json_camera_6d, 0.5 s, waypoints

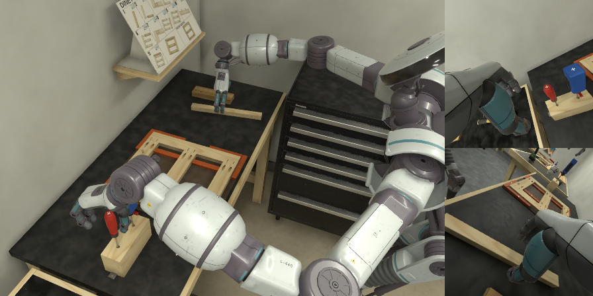R 1 -214 1894, -2 75 67, -20 65 -73, 73, tips 21 11 153, 30 104 155, 5 104 155. L -298 193 1007, -4 74 67, 97 19 -15, 70, tips 21 -12 153, 30 -103 155, 6 -103 154. Base. Camera 1154, 3 -75 -66
{"right": {"position": [0.001, -0.214, 1.894], "rotation": [0.980, 0.151, -0.133, -0.200, 0.649, -0.734], "gripper": 0.073, "thumb": [0.021, 0.011, 0.153], "index": [0.030, 0.104, 0.155], "middle": [0.005, 0.104, 0.155]}, "left": {"position": [-0.298, 0.193, 1.007], "rotation": [0.240, -0.644, 0.726, 0.970, 0.192, -0.150], "gripper": 0.070, "thumb": [0.021, -0.012, 0.153], "index": [0.030, -0.103, 0.155], "middle": [0.006, -0.103, 0.154]}, "base": [0.000, 0.000, 0.000]}

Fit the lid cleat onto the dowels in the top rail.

{"right": {"position": [0.000, -0.190, 1.916], "rotation": [0.979, 0.151, -0.134, -0.200, 0.649, -0.734], "gripper": 0.073, "thumb": [0.021, 0.011, 0.153], "index": [0.030, 0.104, 0.155], "middle": [0.005, 0.104, 0.155]}, "left": {"position": [-0.299, 0.193, 1.008], "rotation": [0.240, -0.644, 0.726, 0.970, 0.192, -0.150], "gripper": 0.071, "thumb": [0.021, -0.013, 0.153], "index": [0.030, -0.102, 0.155], "middle": [0.006, -0.103, 0.154]}, "base": [0.000, 0.000, 0.000]}
